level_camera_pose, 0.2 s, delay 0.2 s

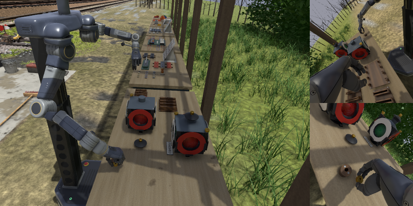R -173 801 763, 1 100 0, 88 -1 48, 17, tips 15 30 124, 24 62 126, 6 62 125, -10 42 56, -22 42 51. L -143 535 1544, 0 100 0, -14 0 99, 15, tips 15 -32 124, 24 -62 126, 7 -62 125, -10 -40 66, -22 -39 60. Base. Camera 841, 2 48 87, 100 -5 0
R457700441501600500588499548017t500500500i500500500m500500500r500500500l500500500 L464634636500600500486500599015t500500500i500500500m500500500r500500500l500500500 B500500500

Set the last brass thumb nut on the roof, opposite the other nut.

R454685453500600500590500543002t502523492i498487496m500488495l501500501 L464634636500600500486500599016i500499500r500500499
